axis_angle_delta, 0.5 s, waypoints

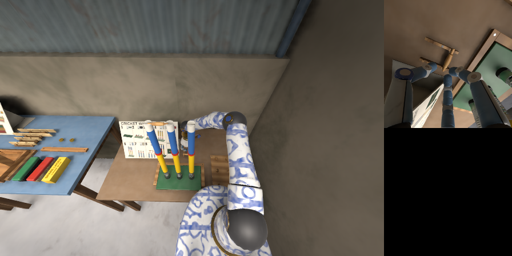R 537 198 89, -1 -1 -100, -99 10 1, 20, tips 0 -34 147, 9 5 147, -9 5 147. Base. Camera 19 153 917, 66 2 -75, 2 -100 0

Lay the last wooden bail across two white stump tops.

position: 0.0 0.0 -2.3; rotation: -0.01 -0.09 1.00 5.2; thumb: 0.0 0.0 0.0; index: -0.1 0.0 0.0; middle: 0.1 0.0 0.0
base: 0.0 0.0 0.0
